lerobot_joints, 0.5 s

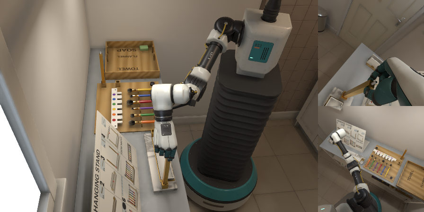R joints 60 15 71 27 -94 -22, 662 -305 224, 2 1 -100, 92 38 2, 3, tips 16 35 124, 16 61 125, 7 45 63, -10 42 56, -22 42 51. Torso joints 345. Base. Camera 1264 -243 1016, -72 -13 -68, -23 97 6
{"j1.pos": 59.7, "j2.pos": 14.7, "j3.pos": 70.6, "j4.pos": 27.2, "j5.pos": -93.6, "j6.pos": -22.1, "grip.pos": 3, "thumb_x.pos": 15.8, "thumb_y.pos": 34.6, "thumb_z.pos": 123.8, "index_x.pos": 16.2, "index_y.pos": 60.8, "index_z.pos": 124.9, "middle_x.pos": 6.5, "middle_y.pos": 44.7, "middle_z.pos": 62.9, "ring_x.pos": -10.0, "ring_y.pos": 42.1, "ring_z.pos": 56.2, "little_x.pos": -21.9, "little_y.pos": 41.5, "little_z.pos": 51.0, "t1.pos": 345.0, "forward.pos": 0.0, "left.pos": 0.0, "turn_left.pos": 0.0}

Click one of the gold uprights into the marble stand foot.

{"j1.pos": 59.2, "j2.pos": 14.7, "j3.pos": 70.3, "j4.pos": 27.2, "j5.pos": -92.9, "j6.pos": -22.3, "grip.pos": 0, "thumb_x.pos": 19.9, "thumb_y.pos": 64.9, "thumb_z.pos": 109.7, "index_x.pos": 21.5, "index_y.pos": 30.6, "index_z.pos": 109.9, "middle_x.pos": 6.6, "middle_y.pos": 44.6, "middle_z.pos": 62.6, "ring_x.pos": -10.0, "ring_y.pos": 43.1, "ring_z.pos": 56.2, "little_x.pos": -21.1, "little_y.pos": 41.6, "little_z.pos": 50.6, "t1.pos": 344.9, "forward.pos": 0.1, "left.pos": 0.1, "turn_left.pos": 0.0}
